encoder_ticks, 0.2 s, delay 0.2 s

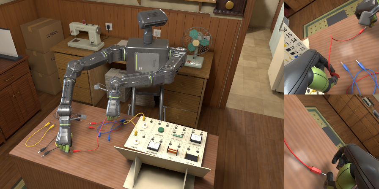R joints 90 46 -119 58 104 -29 3, 646 -398 816, 0 -1 -100, 99 11 0, 12, tips 18 28 107, 18 66 108, 6 43 74, -10 40 66, -21 39 59. L joints 95 -14 -94 59 78 -79 77, 497 -183 936, -29 -8 -95, -96 1 29, 0, tips 15 -36 123, 16 -57 124, 7 -45 63, -10 -42 56, -22 -42 51. Torso joints 378. Base. Camera 1494 65 1827, -81 -6 -58, -8 100 1
3076,2576,693,2703,3234,1715,2082,12,18,28,107,18,66,108,6,43,74,-10,40,66,-21,39,59,3126,1893,983,2722,2933,1154,2920,0,15,-36,123,16,-57,124,7,-45,63,-10,-42,56,-22,-42,51,378,0,0,2048

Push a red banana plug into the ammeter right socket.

3071,2575,694,2700,3235,1718,2080,13,18,27,107,18,66,108,6,44,74,-10,40,66,-21,39,60,3103,1942,983,2913,2721,1184,2913,0,17,-55,116,19,-40,117,7,-45,62,-10,-42,56,-22,-42,51,381,0,0,2048
